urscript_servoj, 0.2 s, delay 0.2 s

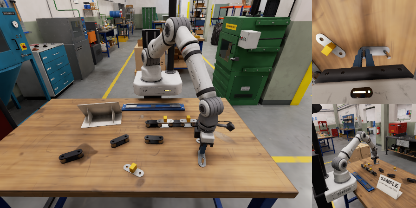R joints -22 56 80 0 45 -61, 653 234 22, 0 0 -100, 99 -13 0, 10. Torso joints 597. Base. Camera 1141 34 551, -86 0 -51, 0 100 -1
servoj([-0.3769, 0.9709, 1.3912, -0.0033, 0.7843, -1.0615])
rq_move(233)
set_torso([0.597])
set_base([0.000, 0.000, 0.0000])

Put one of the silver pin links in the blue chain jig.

servoj([-0.3771, 0.9414, 1.3975, -0.0040, 0.8065, -1.0521])
rq_move(255)
